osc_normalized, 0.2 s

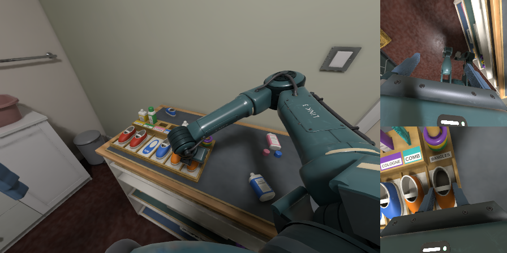R 415 -203 55, 32 -38 -87, -77 -64 -1, 42. L 330 237 252, 0 0 -100, 0 -100 0, 110. Base. Camera 109 -37 462, 73 -35 -59, -43 -90 0

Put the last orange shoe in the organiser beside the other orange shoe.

[0.000, 0.000, -0.002, 0.000, 0.000, 0.000, -0.01, 0.000, 0.000, 0.000, 0.000, 0.000, 0.000, -1.00, 0.000, 0.000, 0.000]
